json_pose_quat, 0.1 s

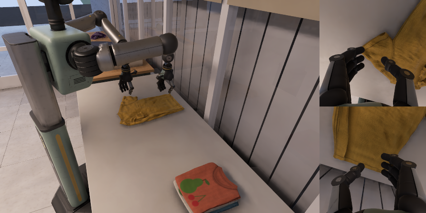R 594 -170 105, -1 2 -100, -14 99 2, 40, tips 0 -30 145, 23 28 146, 0 28 147, -23 28 146. L 422 45 72, 0 2 -100, 4 -100 -2, 40, tips 0 30 145, 23 -28 146, 0 -28 146, -23 -28 146. Base. Camera -250 -1014 754, 57 61 -55, 74 -68 1
{"right": {"position": [0.594, -0.170, 0.105], "rotation": [0.004, 0.073, -0.997, -0.010], "gripper": 0.040, "thumb": [0.000, -0.030, 0.145], "index": [0.023, 0.028, 0.146], "middle": [0.000, 0.028, 0.147], "ring": [-0.023, 0.028, 0.146]}, "left": {"position": [0.422, 0.045, 0.072], "rotation": [0.010, -1.000, -0.019, 0.001], "gripper": 0.040, "thumb": [0.000, 0.030, 0.145], "index": [0.023, -0.028, 0.146], "middle": [0.000, -0.028, 0.146], "ring": [-0.023, -0.028, 0.146]}, "base": [0.000, 0.000, 0.000]}

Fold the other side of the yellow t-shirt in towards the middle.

{"right": {"position": [0.609, -0.154, 0.092], "rotation": [-0.001, 0.003, -1.000, -0.011], "thumb": [0.000, -0.029, 0.145], "middle": [0.000, 0.029, 0.147], "ring": [-0.023, 0.029, 0.146]}, "left": {"position": [0.420, 0.047, 0.063], "rotation": [0.010, -0.999, 0.034, 0.001], "middle": [0.000, -0.029, 0.147]}}
